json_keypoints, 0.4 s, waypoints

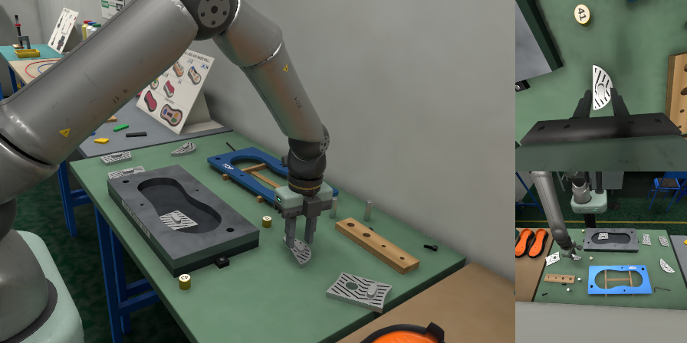R 589 -20 37, 0 0 -100, 98 -21 0, 34. Base. Camera 53 -564 538, 55 72 -42, 80 -59 4
{"arm": {"points": [589.1, -19.8, 157.2, 562.5, -14.7, 37.2, 615.5, -26.0, 37.3]}, "base": [0.0, 0.0, 0.000]}

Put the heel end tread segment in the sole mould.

{"arm": {"points": [588.9, -20.2, 145.4, 562.8, -14.2, 25.3, 615.8, -25.6, 25.5]}}
